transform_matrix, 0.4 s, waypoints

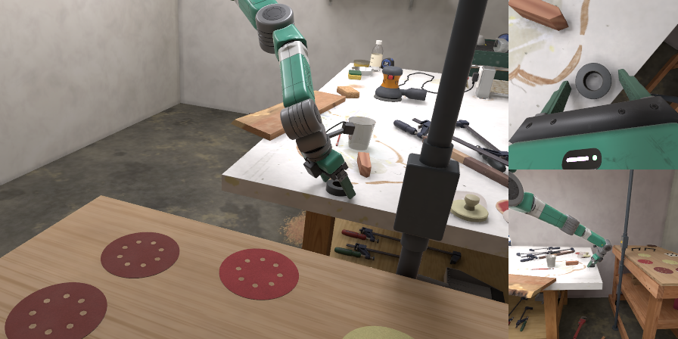R 503 -380 859, 36 45 -82, 78 -62 0, 88. Base. Camera 665 -1339 1325, -34 84 -42, 92 39 5
matrix: 0.512 0.781 0.357 0.503 0.639 -0.624 0.450 -0.380 0.574 -0.002 -0.819 0.859; gripper: 0.088
base: 0.000 0.000 0.000

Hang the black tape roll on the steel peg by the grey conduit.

matrix: 0.517 0.775 0.363 0.503 0.634 -0.632 0.445 -0.380 0.575 0.000 -0.818 0.856; gripper: 0.051
